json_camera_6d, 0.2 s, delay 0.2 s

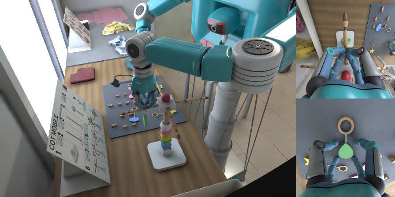R 11 -16 1229, 6 78 62, -98 -7 19, 52, tips 0 -33 123, 33 0 123, 0 32 123, -33 0 123. L -12 21 726, 3 78 62, -85 -31 42, 7, tips 0 10 122, 10 0 122, 0 -11 122, -10 0 122. Base. Camera 771, -6 -78 -62
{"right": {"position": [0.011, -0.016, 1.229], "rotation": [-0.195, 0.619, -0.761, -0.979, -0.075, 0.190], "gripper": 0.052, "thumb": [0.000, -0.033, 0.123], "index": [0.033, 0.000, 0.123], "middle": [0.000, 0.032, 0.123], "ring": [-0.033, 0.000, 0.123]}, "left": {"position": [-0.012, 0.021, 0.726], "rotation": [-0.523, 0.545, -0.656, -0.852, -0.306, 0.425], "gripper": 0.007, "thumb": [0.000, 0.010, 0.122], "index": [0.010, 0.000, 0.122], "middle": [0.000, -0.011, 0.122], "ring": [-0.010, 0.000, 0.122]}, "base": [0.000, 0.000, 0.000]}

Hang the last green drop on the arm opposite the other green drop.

{"right": {"position": [0.011, -0.015, 1.230], "rotation": [-0.195, 0.619, -0.761, -0.979, -0.073, 0.191], "gripper": 0.052, "thumb": [0.000, -0.033, 0.123], "index": [0.033, 0.000, 0.124], "middle": [0.000, 0.033, 0.124], "ring": [-0.033, 0.000, 0.124]}, "left": {"position": [-0.006, 0.020, 0.728], "rotation": [-0.523, 0.546, -0.654, -0.851, -0.303, 0.429], "gripper": 0.000, "thumb": [0.000, 0.006, 0.120], "index": [0.006, 0.000, 0.120], "middle": [0.000, -0.007, 0.121], "ring": [-0.005, 0.001, 0.120]}, "base": [0.000, 0.000, 0.000]}
